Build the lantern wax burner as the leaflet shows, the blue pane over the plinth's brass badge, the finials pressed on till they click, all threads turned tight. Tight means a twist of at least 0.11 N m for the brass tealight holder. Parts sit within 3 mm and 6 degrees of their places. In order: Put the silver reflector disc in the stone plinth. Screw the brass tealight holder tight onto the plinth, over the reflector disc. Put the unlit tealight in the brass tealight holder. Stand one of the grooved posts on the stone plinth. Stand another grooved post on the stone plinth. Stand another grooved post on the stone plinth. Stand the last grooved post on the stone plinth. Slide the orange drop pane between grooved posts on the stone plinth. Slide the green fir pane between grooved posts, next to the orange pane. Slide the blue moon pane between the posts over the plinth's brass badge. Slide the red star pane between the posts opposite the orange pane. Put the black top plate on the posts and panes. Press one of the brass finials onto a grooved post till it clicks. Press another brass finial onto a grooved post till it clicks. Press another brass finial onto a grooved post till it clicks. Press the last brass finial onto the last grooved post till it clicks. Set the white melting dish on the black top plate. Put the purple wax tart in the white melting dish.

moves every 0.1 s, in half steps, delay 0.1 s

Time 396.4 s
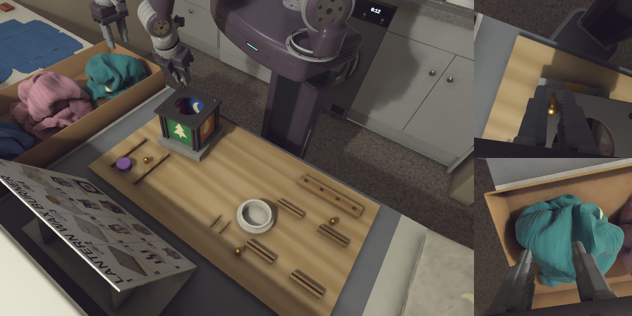C552 R417634469500600500440500420042e449514476 L472638432516594530589500455017e493522413

hold
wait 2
R503498497
R506496496 L505500498
hold
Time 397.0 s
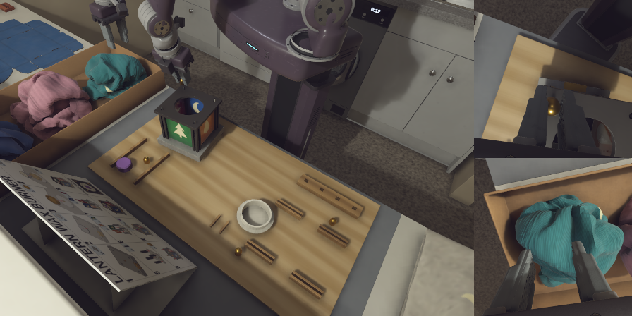C552 R417634469500600500440500420042e449514476 L472638432516594530589500455017e493522412

hold
hold
hold
L503502499
L502506501
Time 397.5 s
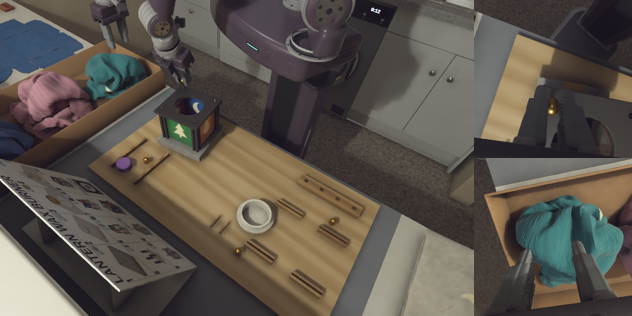C552 R417634469500600500440500420042e450514476 L472639432516594530589500455017e493522412

L502508501
L502510501
L503508499
L503508499
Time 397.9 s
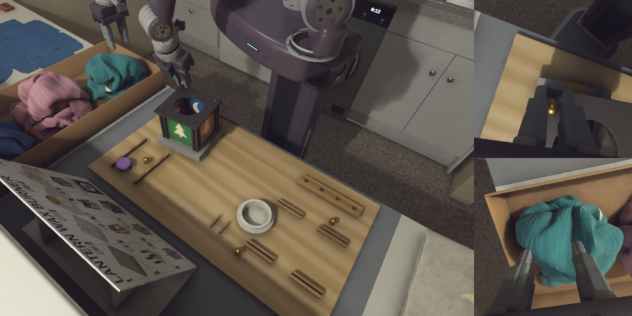C552 R417634469500600500440500420042e450514476 L472641432516594530589499455017e492524412

L503508499
L502506501
hold
L503500499
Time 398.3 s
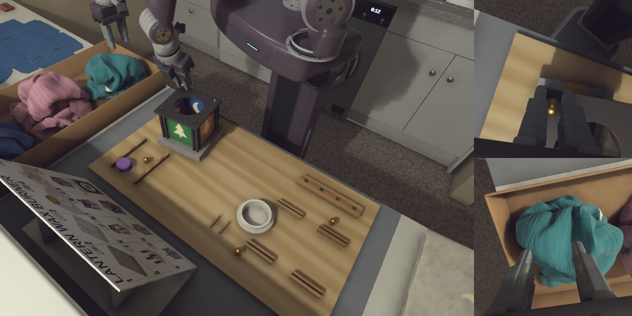C552 R417634469500600500440500420042e450514476 L472643432516594530589500455017e491526412

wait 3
L503500499
L503502499
L502504501
L504508501
L504512501
L504516501
